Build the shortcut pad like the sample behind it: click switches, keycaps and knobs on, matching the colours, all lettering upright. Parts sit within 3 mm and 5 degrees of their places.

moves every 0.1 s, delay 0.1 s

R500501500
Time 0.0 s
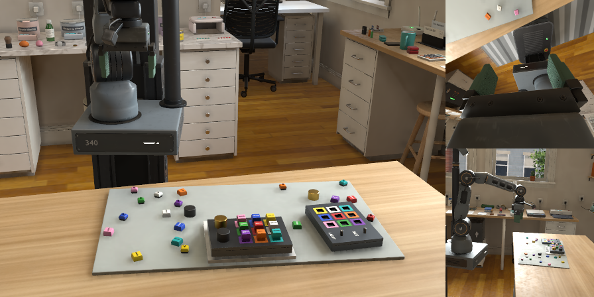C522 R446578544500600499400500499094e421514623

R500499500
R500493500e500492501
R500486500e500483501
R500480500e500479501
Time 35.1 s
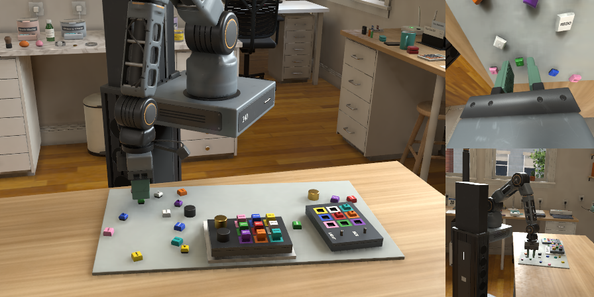C522 R453641519500600499521500402027e467514548

R500506500
R500511500
R500511500
R500508500
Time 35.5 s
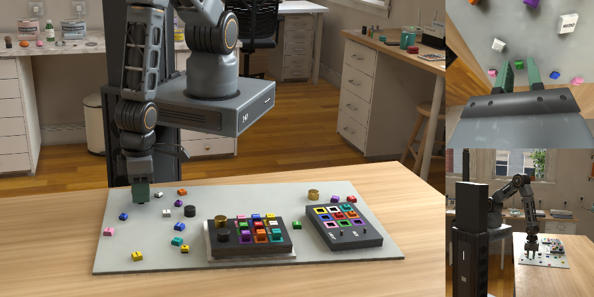C522 R453644519500600500521500402027e466516546

R500505500
hold
hold
R500501500500501500473
hold
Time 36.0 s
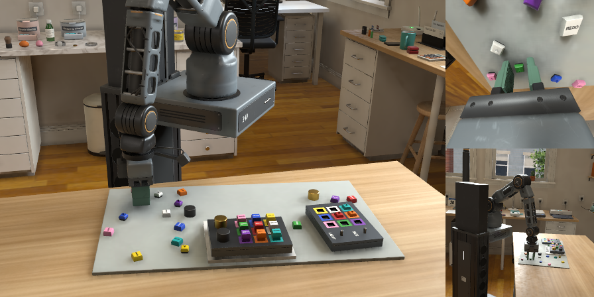C522 R453645519500600499520500402027e465517546

hold
hold
hold
hold
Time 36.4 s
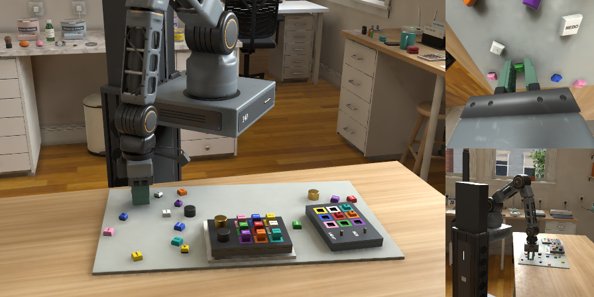C522 R453645519500600500520500402015e465517546

hold
hold
R501492500
R504482499
R515474497
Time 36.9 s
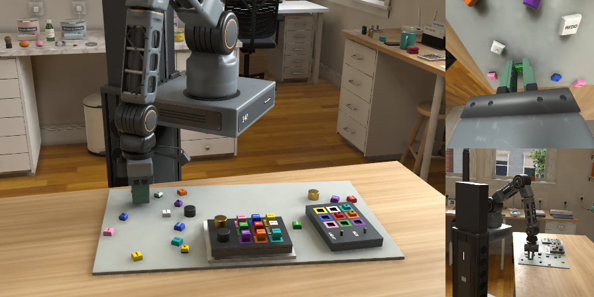C522 R453642519499600499520499402014e467514548

R529470493
R543476489
R553485486
R558493484
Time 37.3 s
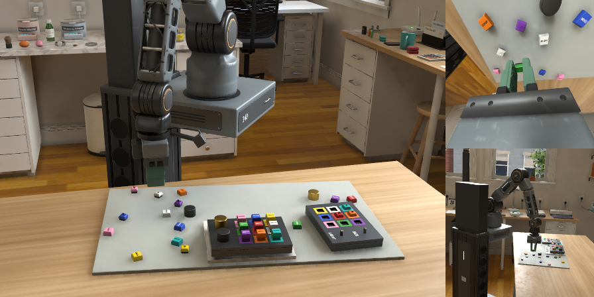C522 R468631516499600499520500402014e480506551

R560498484
R560501484
R560502484
R560502484
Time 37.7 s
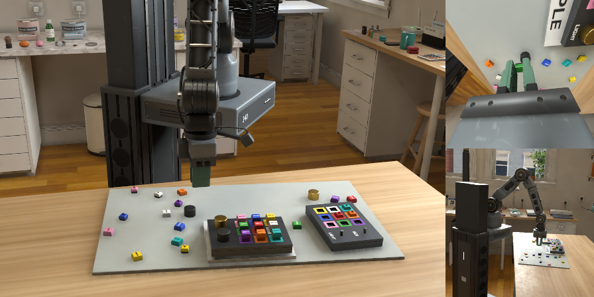C522 R494629508499600500520500402014e495507549

R560502484
R560502484
R560502484
R561502484
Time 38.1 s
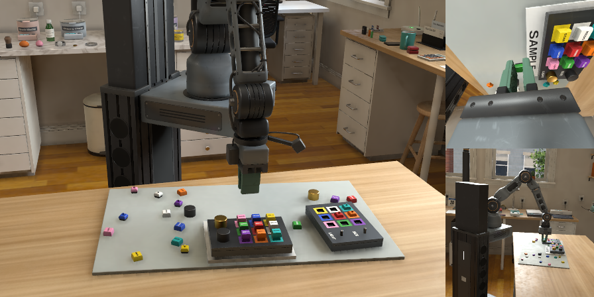C522 R520629501499600500520500402014e510511547

R561502484
R560504484
R559506484
R551508486
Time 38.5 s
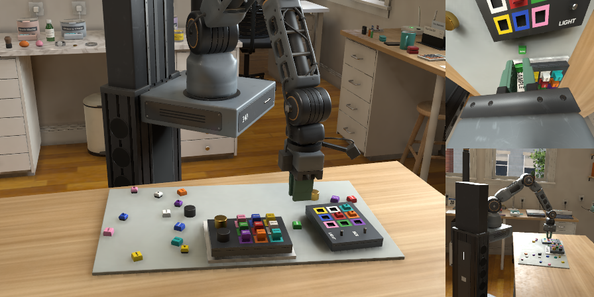C522 R547630494499600500520500402014e523520545

R542511489
R528513493
R516514495
R506511497
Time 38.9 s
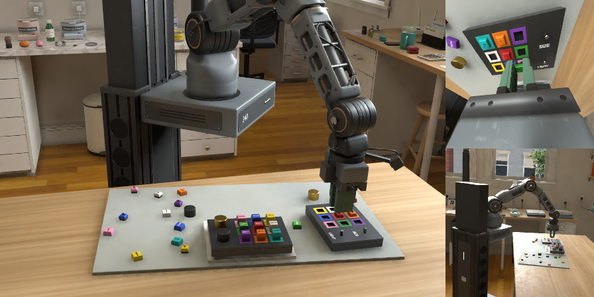C522 R563634490500600500520500402014e530529543

R502506499
R500503500
hold
hold
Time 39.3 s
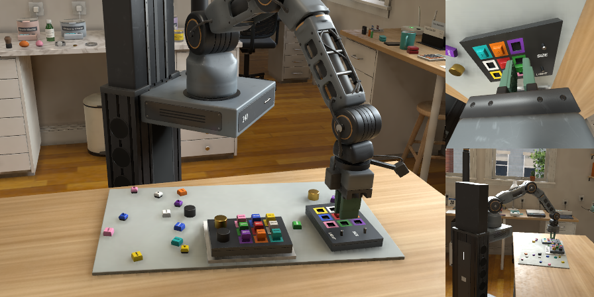C522 R564636490500600499520499402014e530531543

R500501500
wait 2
R500506500
R500511500
R500511500
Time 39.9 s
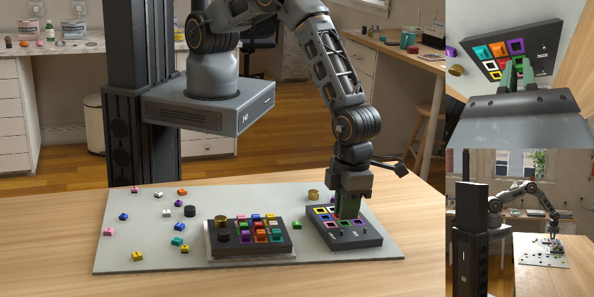C522 R564637490500600500520500402014e531532542

R500508500
R500506500
R500505500
hold
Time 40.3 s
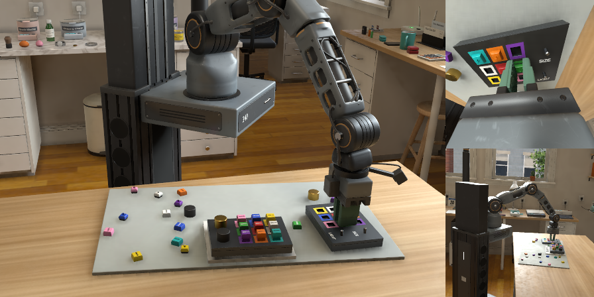C522 R564640490500600500520500402014e531533541

hold
R500507500
R500510500
R500512500
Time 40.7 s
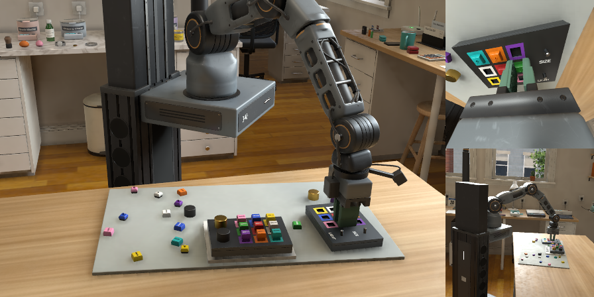C522 R564641490500600499520499402014e531534541

hold
R500506500
R500501500500500500500
R500499500
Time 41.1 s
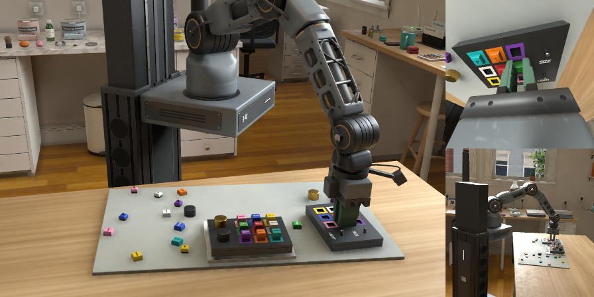C522 R564641490500600499520499402014e531534541

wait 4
R500498500500500500510
R500498500500500500505
hold
hold
hold
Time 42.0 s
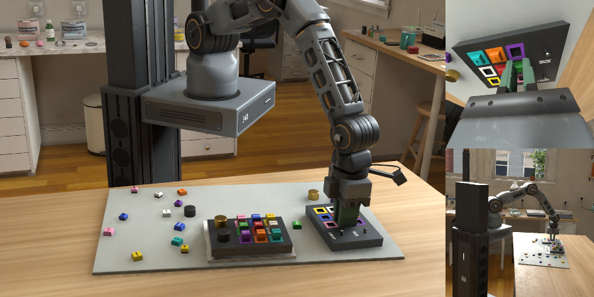C522 R564640489501600499520499402022e531533542

hold
hold
hold
R500502500
hold
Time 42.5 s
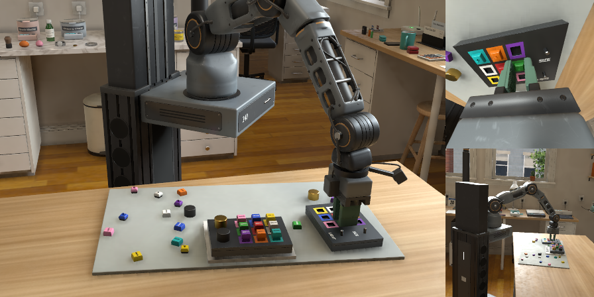C522 R564640490500600499520499402019e531533542

hold
hold
R500493500
R496484501500501500508
R483481505500503500500
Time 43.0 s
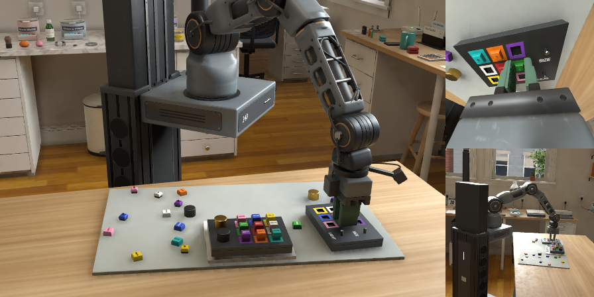C522 R564638490500600499520499402019e530530542

R467484510500505500500
R455489513500507500500
R449494515500509500500
R447498516500509500500
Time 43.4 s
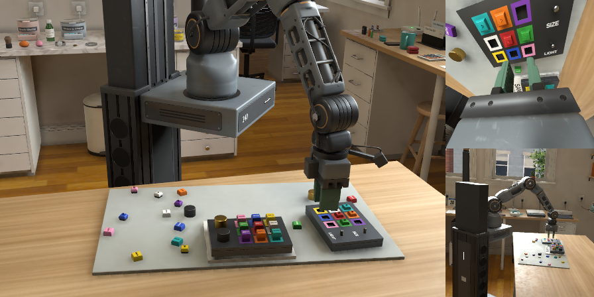C522 R548631494501600499511499401027e520518545

R446500516501509500500
R446501516501509501500
R446502516500509501500
R446502516500509500500
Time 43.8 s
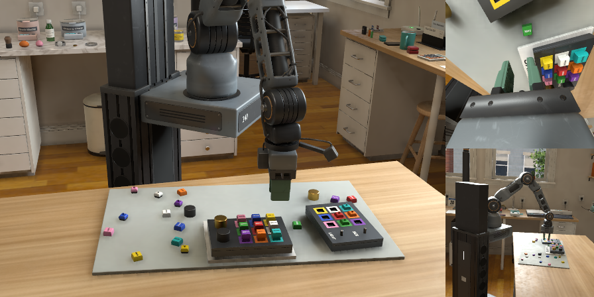C522 R524631502501600499497499400027e508511547

R446501516500509500500
R445501515500509501500
R446502515500509501500
R446505516500509501500
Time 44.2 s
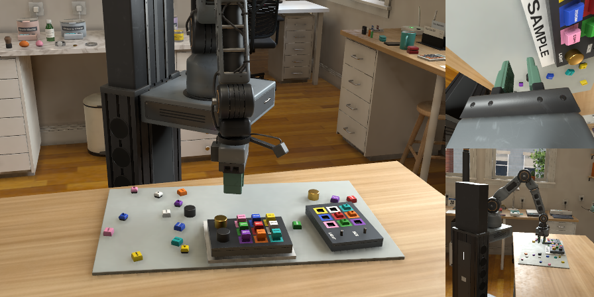C522 R500631509501600499483499402027e495507549

R448509515501508501500
R456514512501507500500
R466518509500506500500
R479519506
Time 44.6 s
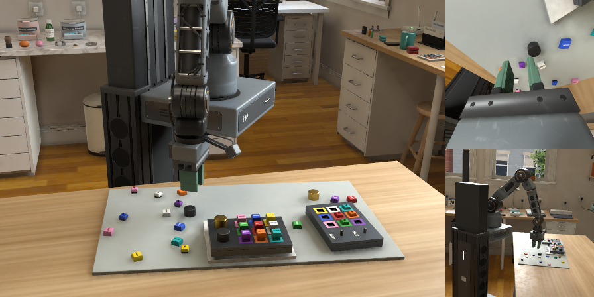C522 R479635515501600499471500404027e483509547

R489517503500501501500
R496512500
R499506500
hold
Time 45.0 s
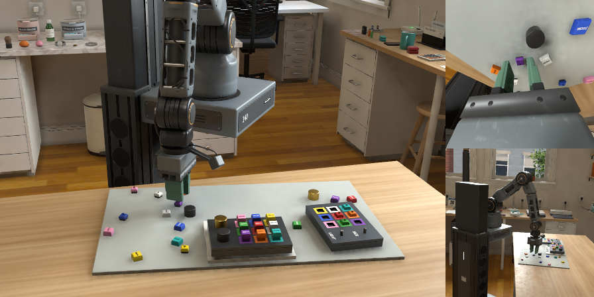C522 R475641516500600499469499405027e480513544

hold
hold
R500507500
R500511500
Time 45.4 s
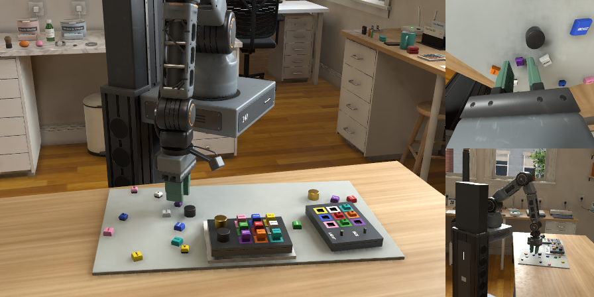C522 R475642517500600499469499405027e480513544

R500511500
R500508500
R500505500
hold
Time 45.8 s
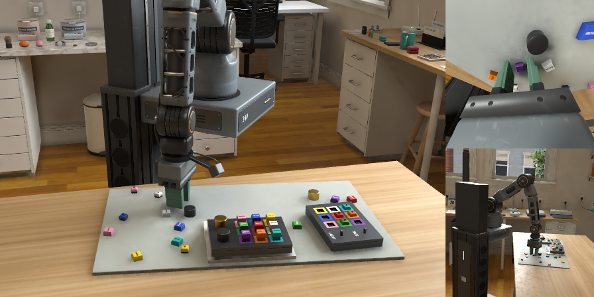C522 R475645517500600499469499405027e480516542

hold
R501501500500500500473
hold
R500501500
hold
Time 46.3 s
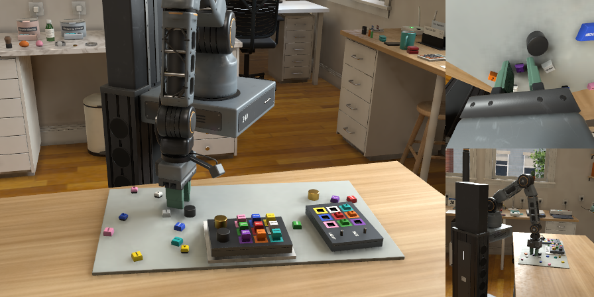C522 R475645517500600499469499405020e480516542

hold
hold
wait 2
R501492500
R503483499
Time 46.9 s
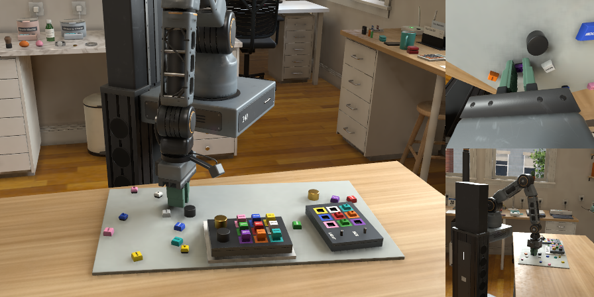C522 R475645517500600499469499405014e480515543

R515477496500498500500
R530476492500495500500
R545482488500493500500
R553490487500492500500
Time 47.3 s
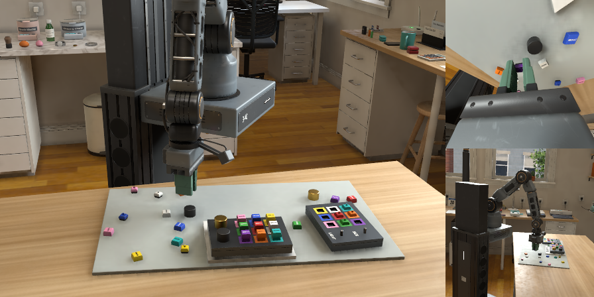C522 R484634514500600499474499403014e489508548

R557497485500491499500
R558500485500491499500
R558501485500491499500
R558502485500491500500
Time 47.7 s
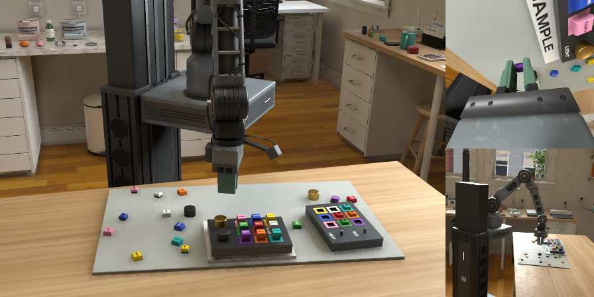C522 R509632507500600499487499401015e504510547

R558502485500491500500
R558502485500491499500
R558502485500492499500
R557502485500492499500
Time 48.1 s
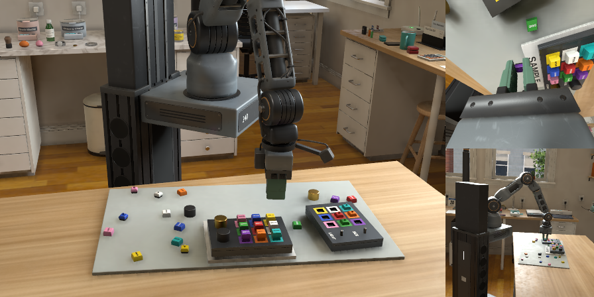C522 R535632501500600499500499400014e518516546

R558502485500491499500
R556503485500491500500
R550505487500492500500
R542506489500494499500
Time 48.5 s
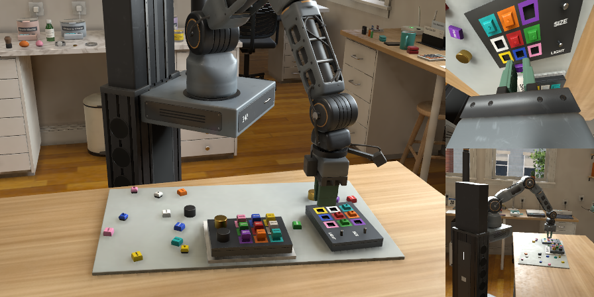C522 R560632494500600499514500401014e529525545

R529508492500496499500
R518509495500497500500
R509507497
R503504499
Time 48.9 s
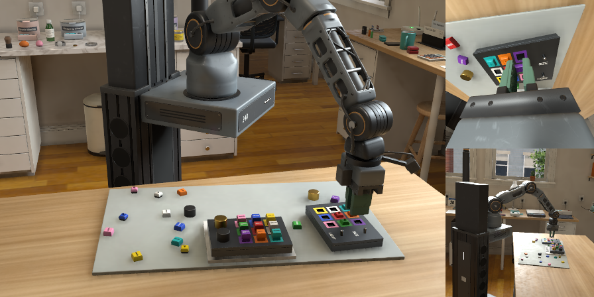C522 R571635491500600500520500402014e534532544

hold
hold
hold
R499507499
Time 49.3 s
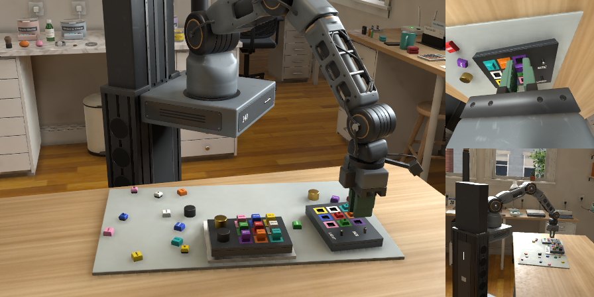C522 R572636491500600500519500402014e534533544

R499511500
R500511500
R500509500
R500507500
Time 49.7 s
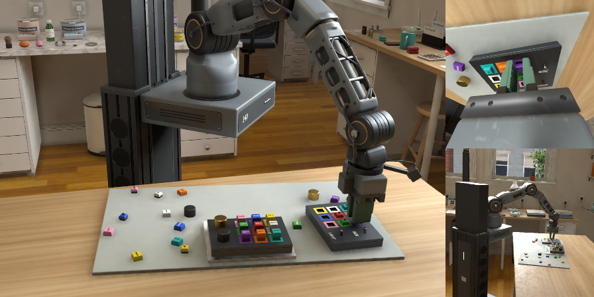C522 R571640491500600500519500402014e535535543

hold
R500502500
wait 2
R500507500
R500511500
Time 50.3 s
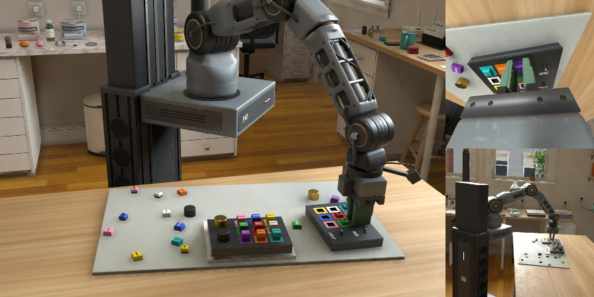C522 R571640491500600499519499402014e535536543

R500512499
R500512499500500500500
R500507500
R500501500
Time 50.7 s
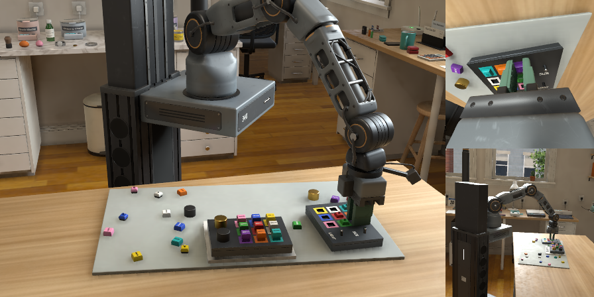C522 R571640491500600499519499402014e535536543

R500500499
R500499499
hold
hold
hold
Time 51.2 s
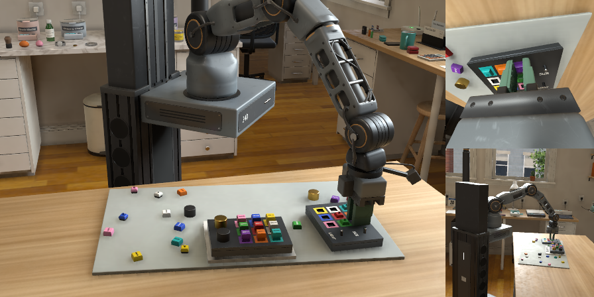C522 R571640491500600499519499402014e535536543

R500499499500500500510
R500499499500500500505
hold
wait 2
R500502501
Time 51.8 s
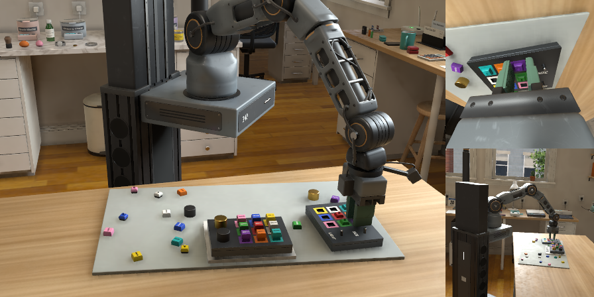C522 R571640491500600499519499402019e535535543

hold
hold
hold
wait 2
R499492500
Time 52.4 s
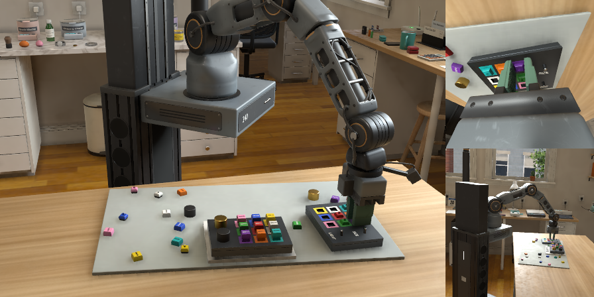C522 R571640491500600499519499402019e535535543

R495484502500500500508
R479486507
R462492513500501500500
R450496516500502500500
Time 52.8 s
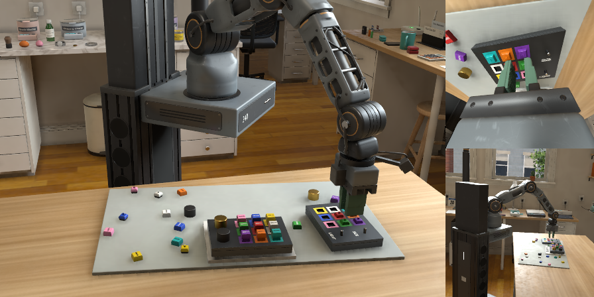C522 R562634494500600499519499402026e530526545

R444499518
R442501519500501500500
R442501519500502500500
R442501519
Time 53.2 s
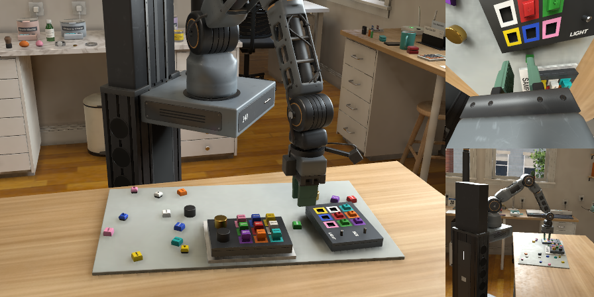C522 R537634502501600499516499401027e517515546

R442501519501501501500
R442501519501502501500
R442501519
R442502519500501500500
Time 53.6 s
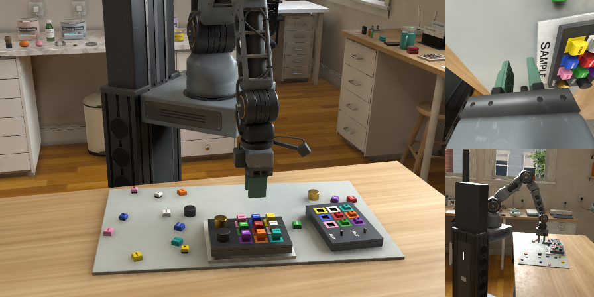C522 R512634511501600499514499401027e504509548

R442502519500501500500
R441501518500502501500
R441501518500502501500
R442501518
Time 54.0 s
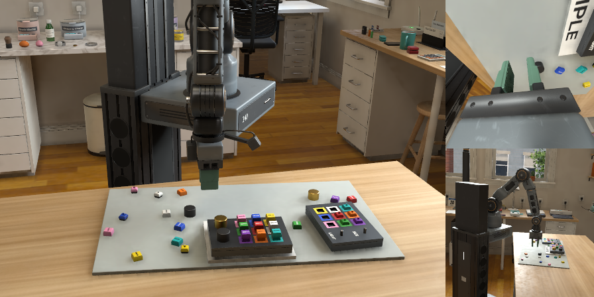C522 R486634520501600499511499401027e488506550

R442502519500501501500
R442504519500502501500
R443505518
R449509515501501501500
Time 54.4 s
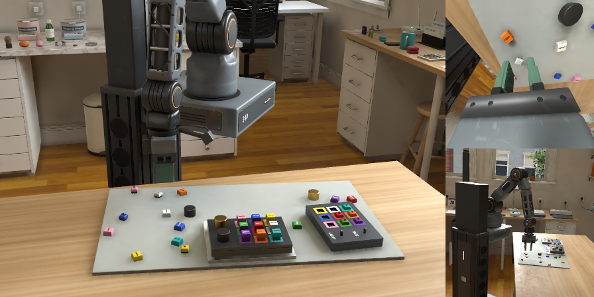C522 R461634529500600499509499400027e471506554

R458512512501501501500
R472514508
R484514504
R493511501500500500500
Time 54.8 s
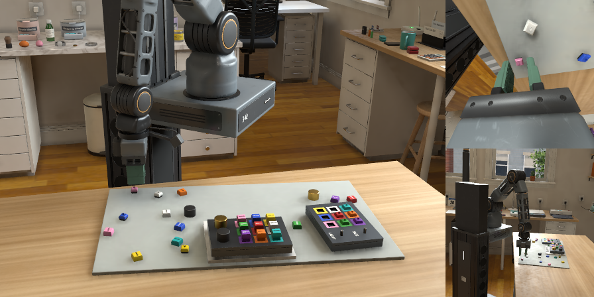C522 R448640533500600500509500400027e461510554

R497506499
R499503500
R500502500
hold
hold
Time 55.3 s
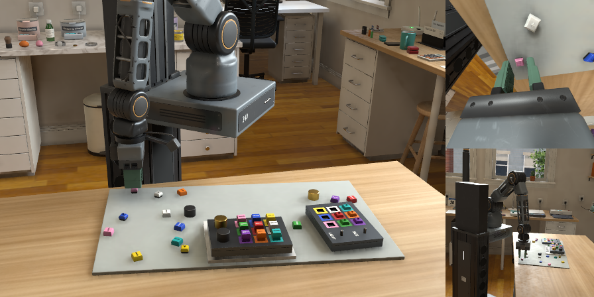C522 R447641533500600499508499400027e460512554

R500506500
R500511500
R500510500
R500508500
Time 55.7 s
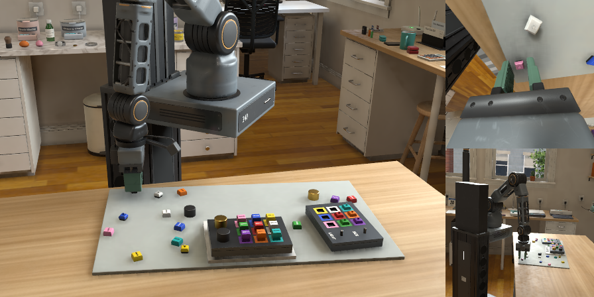C522 R447644533500600500508500400027e459514552

hold
hold
R500501500500500500473
hold
hold
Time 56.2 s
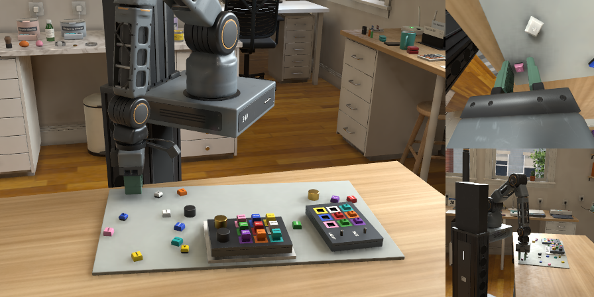C522 R447645533500600499508499400027e459515551

hold
hold
hold
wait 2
R502492499
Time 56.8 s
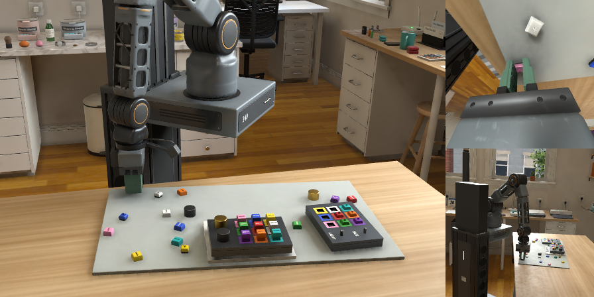C522 R447645533500600500508500400014e459515551

R505482498
R515473494500499500500
R528470489
R542476483500499500500
